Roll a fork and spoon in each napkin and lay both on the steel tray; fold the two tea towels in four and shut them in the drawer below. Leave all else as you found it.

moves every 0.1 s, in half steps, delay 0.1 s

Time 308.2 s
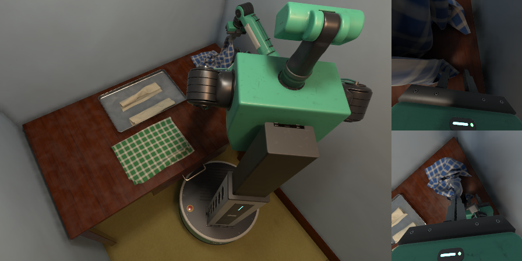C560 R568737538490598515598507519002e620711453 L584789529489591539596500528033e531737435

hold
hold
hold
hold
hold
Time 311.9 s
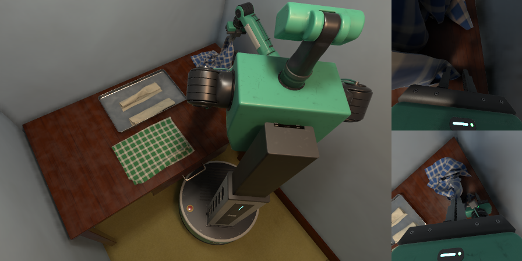C560 R568737538490598515598507519002e620711453 L584795529488591538596500529024e532736435

hold
hold
L502502498500500498497
hold
L500504498
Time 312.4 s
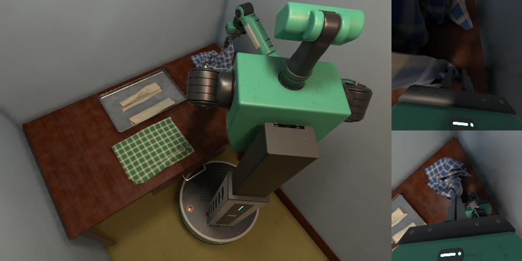C560 R568737538490598515598507519002e620711453 L584795529488591539596500529021e532736435

hold
L500504498500500500495
hold
hold
L500502498
L500502498500500500495
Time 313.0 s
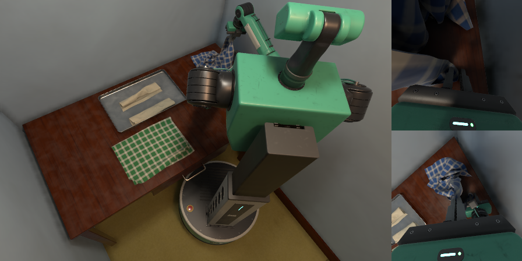C560 R568737537490598515598507519002e620711453 L584795529488591539596500529016e533736435

hold
hold
L500504498
L500504498500500500497
hold
hold
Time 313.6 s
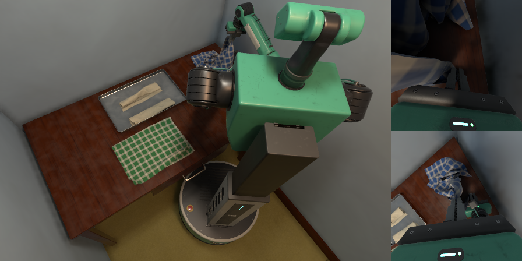C560 R568737537490598515598507519002e620711453 L584795529488591539596500529007e533736435

hold
L502502498500500500497
hold
L500504498500500500505
hold
L500502496
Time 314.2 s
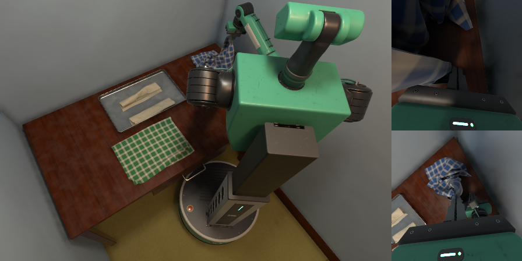C560 R568737537490598515598507519002e620711453 L584795529488591539596500529004e533736435

L500504496500500500495
hold
hold
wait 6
L496498492498502498500
L493490484496506498500
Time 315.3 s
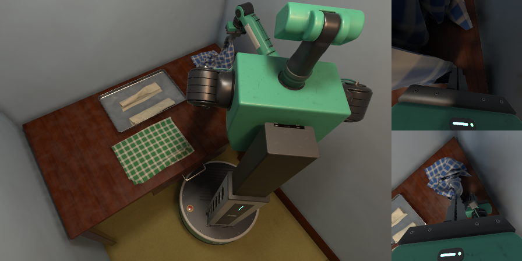C560 R568737537490598515598507519002e620711453 L584795529488591539596500529002e532737435

L489482477496508498500
L487474473494510500500
L482476471494512500500
L479480473494512498500
L475486473494514498500
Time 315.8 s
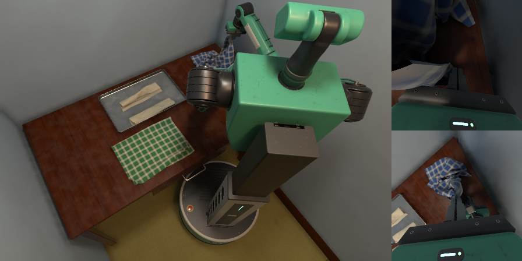C560 R568737537490598515598507519002e620711453 L582791524492593536598500522002e527739432

L475488475494516500500
L473490473494518500500
L470492472494518500500
L468490472494518500500
L468492472494516500500
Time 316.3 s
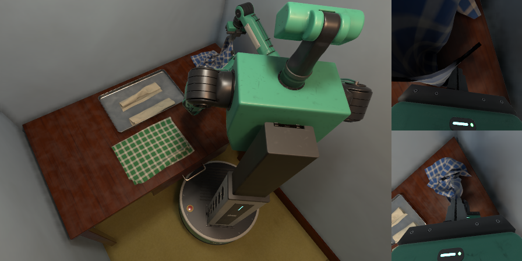C560 R568737538490598515598507519002e620711453 L574788517497595532600500507002e516742428

L468494472494516500500
L469494474494518500500
L467492474494518500500
L468492472494516500500
L470490472494518500500
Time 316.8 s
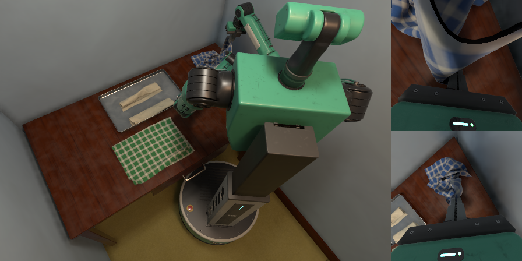C560 R568737538490598515598507519002e620711453 L566786511502596527600500492002e506743425

L471488476494518500500
L469488478496520502500
L469488480496522504500
L469488482498524506500
L467486486498524508500
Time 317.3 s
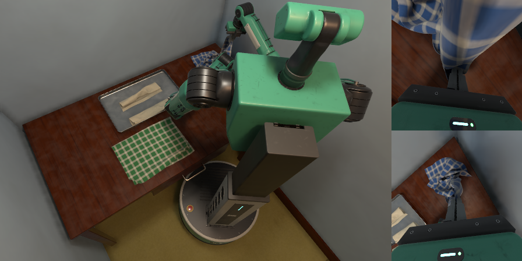C560 R568737538490598515598507519002e620711453 L558784505505597522597501474002e495742422

L465486486498522508500
L465484490498522506500
L464484492498524506500
L464482492498524506500
L464482494498524506500
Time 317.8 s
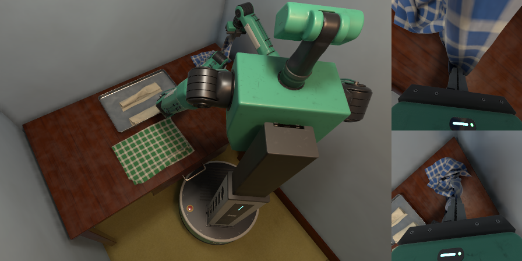C560 R568737538490598515598507519002e620711453 L548780502504598520589506455002e485739422

L462482496498522506500
L462482498498522506500
L462482498498524506500
L462480500498524506500
L462480500498522506500
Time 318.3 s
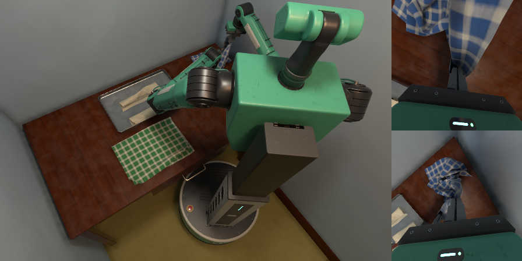C560 R568737538490598515598507519002e620711453 L537775501502598518576510435002e473733423

L470482502498518506500
L480488501500512504500
L490494499500506502500
hold
L502498498
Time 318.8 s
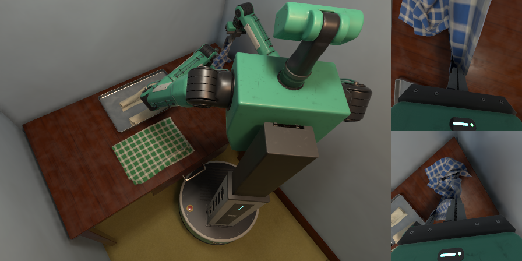C560 R568737538490598515598507519002e620711453 L531772502501599517567512427002e469730424

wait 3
L504498498
hold
hold
L502496498500502500500
hold
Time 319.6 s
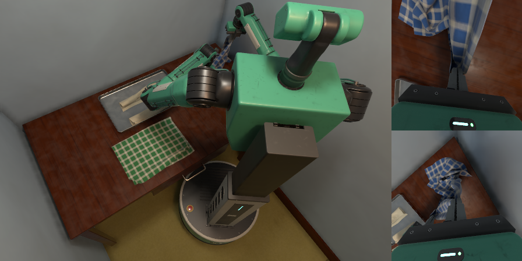C560 R568737538490598515598507519002e620711453 L531772502501599517567511427002e469730424

hold
hold
R502496496502502500500 L496490502502502502500
R504496496504502498500e510498505 L490478507504504502500
R506494494506504498500e518500505 L481464513508508502500
R506492492506504496500 L477454517510510503500
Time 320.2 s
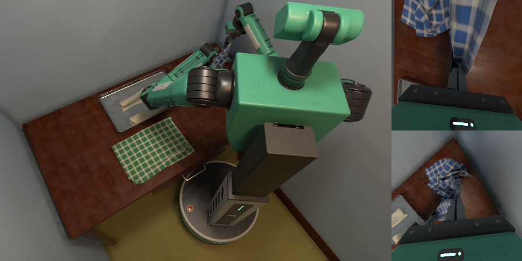C560 R568736537491598516598506518002e621711453 L530771503501598518566513426002e468729425

R505490488506504496500 L475450517510512503500
R507488488508504496500 L475450517510512503500
R509486487508506496500 L473450517510512503500
R509486487508506496500 L477448517510512503500
R509484487508506496500e512504499 L479448519510512503500
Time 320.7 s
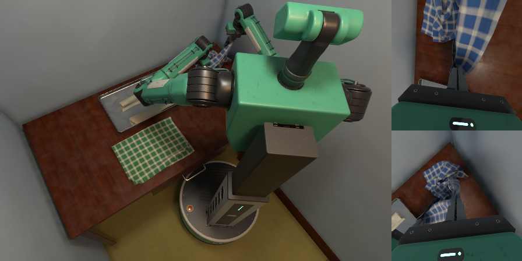C560 R569734535496597523599501514002e624714452 L523757508501596527556522420002e460722427

R509484485508506496500 L479448517510512503500
R509482483508504496500 L479446517512512503500
R511482483508504496500 L479448517512510503500
R511480483510506497500 L481448517512510503500
R511478481512506499500 L481446517512510503500
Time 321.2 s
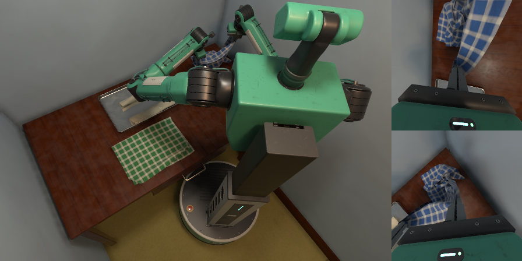C560 R571730532500596530599497510002e627716451 L517745513501593536548531418002e455717428

R513476479516506501500 L481444517512510503500
R515474477518506501500 L481444519514508503500
R519472473518508503500 L481444521516508503500
R518468471518508503500 L481444521516508503500
R518466471518506503500 L481444519514508505500
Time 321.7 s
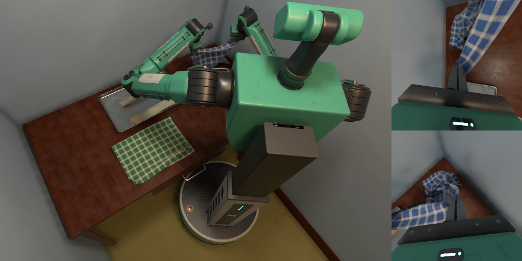C560 R575724526501590544600497503002e632723446 L511730519502588548540543419002e449709428

R519464473518506501500 L483444517514508505500
R517462475518506501500 L485442515516508505500
R515460479518508501500 L487442511516506503500
R511460483518506501500e499508490 L490442507516506503500
R509458487518504501500e496506494 L492442502516506505500
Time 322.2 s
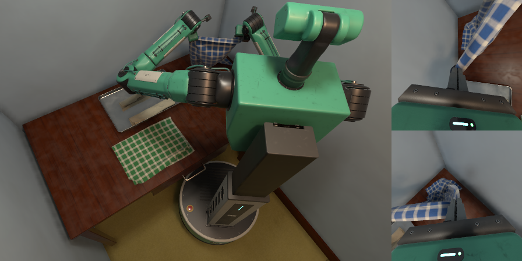C560 R578715521502582557600499497002e635726443 L508717523503582558533554422002e446705428

R508454492518504499500 L490440501516504505500
R510450495516502497500 L492438500518502505500
R510444495516500497500 L492438500518502505500
R510440495518500497500 L492438498518502505500
R508438496518502497500 L492436496518500505500
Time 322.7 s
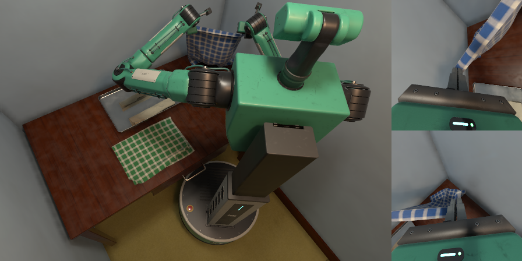C560 R578703519502573569600501495003e635726444 L507702523505572569527565430002e442700428

R508436498518502497500 L492436496518500505500
R508432498516500495500 L492436496518500505500
R508432498516500495500 L492438496518500505500
R506442500514502497500e505474524 L494448496514500503500
R508458500510502497500 L496462496510498503500
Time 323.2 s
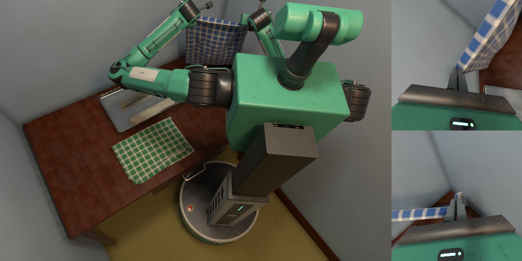C560 R578687518503561579600501496004e635721448 L506686523505561579524576440002e439696428

R510478499 L496480496
R510492499 L496492498
hold
L494498498500498502500
hold
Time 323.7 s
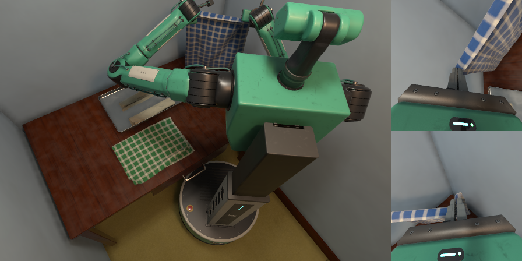C560 R578681518503557582600501495004e635718450 L506681522505557582523579443002e439695428

R508498498
hold
hold
hold
hold
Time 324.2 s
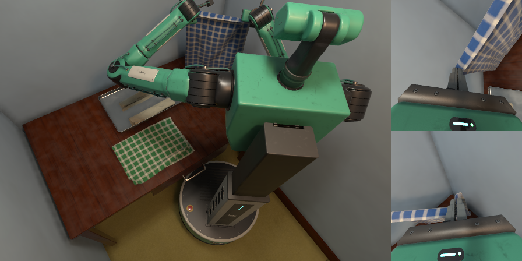C560 R578681518503557582600501495004e635718450 L506681522506557582523579443002e439695428

hold
hold
hold
hold
hold
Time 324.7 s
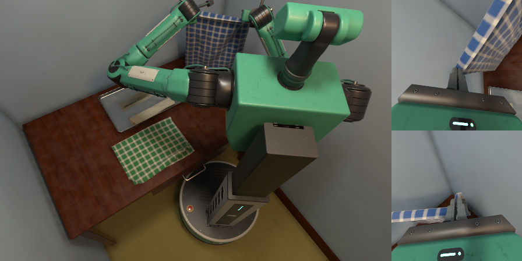C560 R578681518503557582600501495004e635718450 L506681522506557582523579443002e439695428

hold
R504492502502502496500 L502492500502496502500
R500482502504502496500 L506484500504494502500
R496470500506502496500 L504472500506494502500
R494462500508502498500 L502464500510496501500
R492458498510500497500 L500460500512498501500
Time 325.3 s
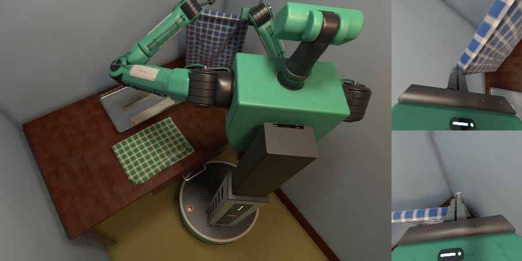C560 R576676519505554584600500494002e633715453 L507676522503554584523581447002e440694430

R490454499512500497500 L500458498512498501500
R490454497514500497500 L500456498514500499500
R490456497514500499500 L500456498514500499500
R492456496512500499500 L498456498512500499500
R492454496512500499500 L496454496512500499500
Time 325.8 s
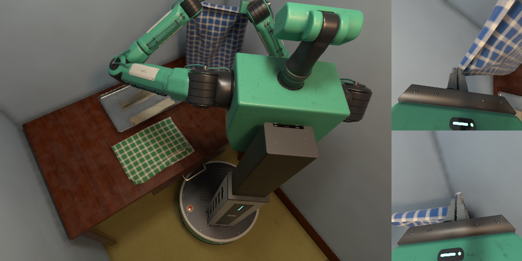C560 R573666519506545589600499494002e631711455 L506667523503545589524586456002e440693431

R492452496514500499500 L492454496514500499500
R492454494514500499500e499476514 L488452495514500499500
R494454494512500499500 L486450493512500499500
R496454494512500499500 L484452493512500501500
R498462496510498499500 L486462495510500501500
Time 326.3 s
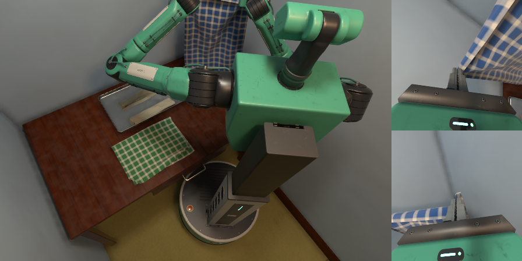C560 R571655518506535593600499494002e630705459 L503655522504535594524591465002e438690430

R500472496508500500500 L488472495508500500500
L494484494
R504494498 L500492496502498500500
R506498498500500500500
L502498498
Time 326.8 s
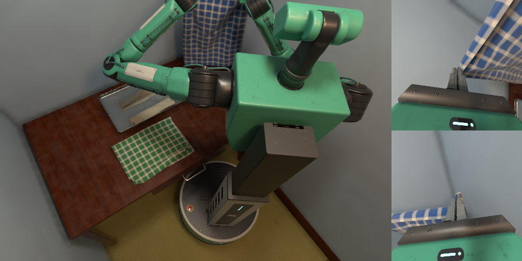C560 R570650518506531595600499494002e629703460 L500650521504531595524592469002e436688428

hold
B499500501
B494498506
B486494516
B475490527
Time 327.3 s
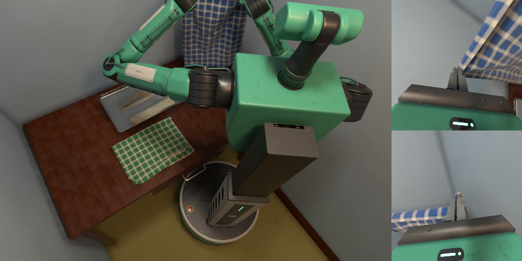C560 R568651517504531595600499496002e628703460 L499651520503531595525592469002e436688426

B465486538
B457483547
B450479556
B444476563
B439474567
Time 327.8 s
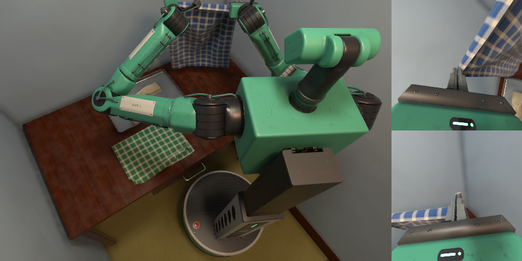C560 R551650491489531595599499512002e621703447 L482650483487530594529592474002e435687386

B437473571
B436472572
B436472572
B437473571
B442475566
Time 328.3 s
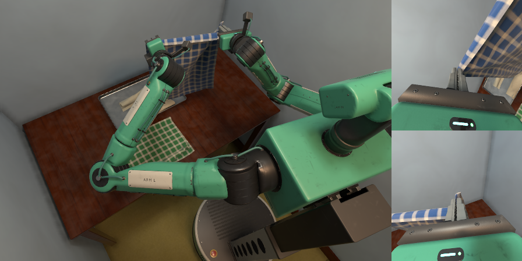C560 R533650442463530588592499539002e611703417 L469650415461530587535592484002e452688303

B446477560
B452480553
B459484545
B468487536
B478491525
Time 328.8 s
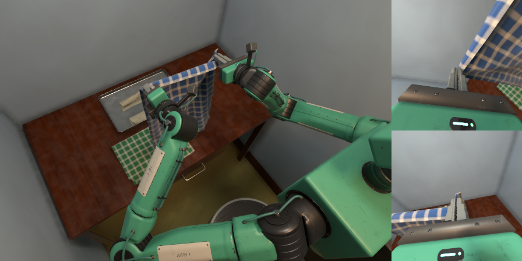C560 R528650411448530580584499554002e609703401 L470650373447530579537592490002e470688263

B488495514
hold
hold
hold
hold
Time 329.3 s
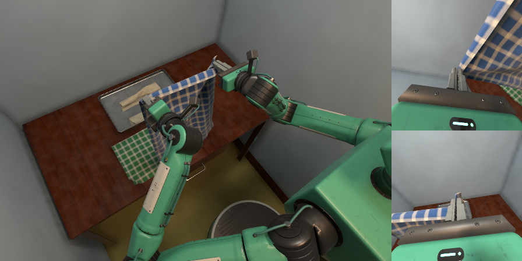C560 R527651406446531578582499557002e609703396 L470651366444531577538592491002e477688252

hold
hold
hold
hold
R502498501500500500500 L503498500500500500500
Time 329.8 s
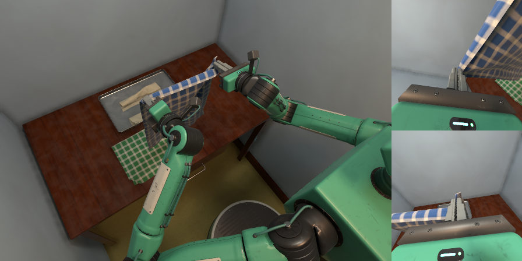C560 R528650405446531578582499557002e609703396 L471650365444530577538592491002e477688252

R507498500 L507496500
R517498504 L517496504
R528500512 L526498511
R539500520 L537498521
R544500524 L543498525
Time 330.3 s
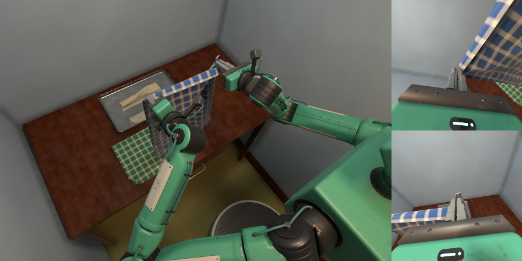C560 R531650407445530578582499557002e612704398 L475650367444530577538592491002e477689257

R546498525 L546498525
R546498525 L546498522
R546498522 L546496522
R546498522e532508520 L544496524
R544498524e532506520 L546498525
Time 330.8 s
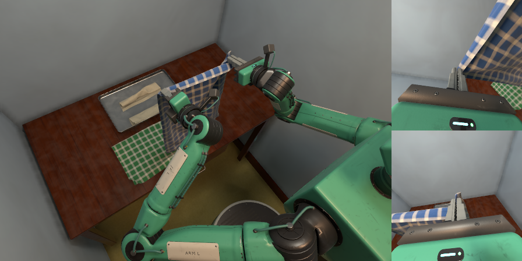C560 R541650413445531578582499558002e618707401 L485650373444531577538592491002e478691268

R546498525e533508519 L546498525
R546498525e533510516 L546498525500502500500
R544498524e531510515 L546496525
R544498524e531510515 L546498522
R546498522e532510513 L546498522
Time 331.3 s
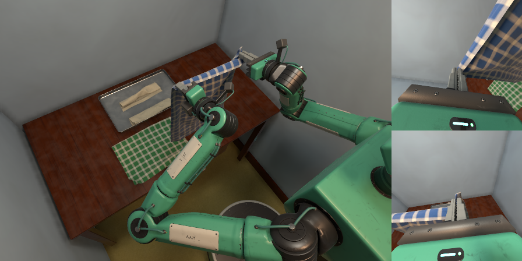C560 R552650420445531578582499557002e626709406 L496650380445531578538592490002e480692282

R546498522e534510514 L546498525
R546498522e535510512 L546496525
R546498525e535510512 L546498525
R546498525e536508511 L546498525
R544500524e536510511 L546496525
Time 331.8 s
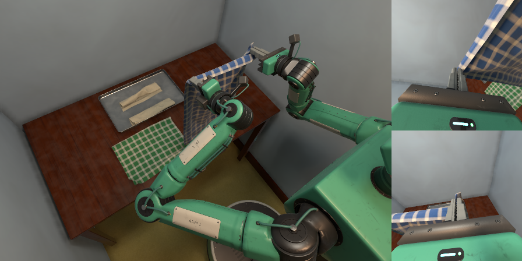C560 R563650426446531578582499557002e634711409 L507650387445531578538592490002e483692296

R546498522500502500500e536508511 L546496522
R544498521 L546498522
R543496523 L544498524
R543498523 L544500524501502498500
R544498524 L544498524
